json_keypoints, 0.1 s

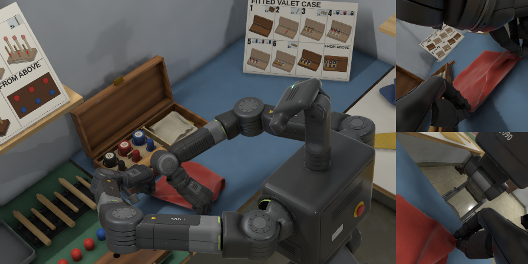R 351 105 35, -1 0 -100, -94 -34 1, 0, tips 16 43 124, 27 49 125, 6 44 124, -10 43 56, -22 42 51. L 530 157 43, 0 -27 -96, 0 96 -27, 0, tips 15 -41 125, 24 -47 125, 5 -50 126, -10 -43 56, -22 -42 51. Base. Camera -484 926 1496, 51 -51 -69, -73 -68 -5
{"right": {"points": [352.3, 105.5, 155.3, 360.6, 108.9, 35.2, 341.8, 102.1, 35.4], "thumb": [15.9, 43.4, 124.1], "index": [27.5, 49.2, 125.4], "middle": [6.4, 44.4, 124.4], "ring": [-10.0, 42.8, 55.9], "little": [-21.6, 41.7, 50.9]}, "left": {"points": [529.9, 190.2, 158.4, 530.0, 167.1, 40.2, 529.9, 147.9, 45.7], "thumb": [14.5, -40.5, 124.9], "index": [23.6, -47.1, 124.7], "middle": [5.0, -50.1, 126.0], "ring": [-10.0, -43.3, 55.7], "little": [-21.8, -41.6, 50.9]}, "base": [0.0, 0.0, 0.000]}

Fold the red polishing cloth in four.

{"right": {"points": [348.7, 116.2, 154.2, 357.1, 119.8, 34.1, 338.3, 113.0, 34.3], "thumb": [18.5, 70.6, 110.4], "index": [19.0, 35.5, 119.2], "middle": [4.1, 34.0, 117.7], "ring": [-10.0, 42.9, 55.7], "little": [-20.9, 41.5, 51.1]}, "left": {"points": [528.1, 193.0, 157.5, 527.4, 172.0, 39.0, 527.4, 152.6, 44.1], "thumb": [18.5, -70.6, 110.0], "index": [19.3, -34.8, 118.9], "middle": [4.8, -35.2, 117.2], "ring": [-10.1, -43.6, 55.4], "little": [-21.1, -40.8, 51.6]}, "base": [-0.1, 0.0, 0.000]}
